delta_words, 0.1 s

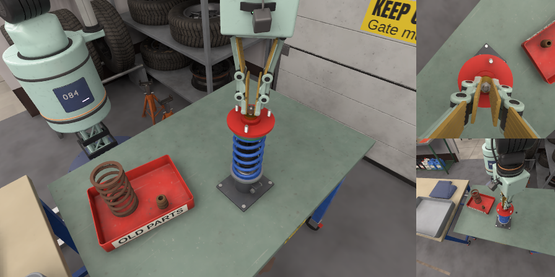R 76 337 439, 0 100 0, -97 0 25, 16. Camera 665, -4 71 70, 100 6 0

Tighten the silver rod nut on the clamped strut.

R cw 20 close 8
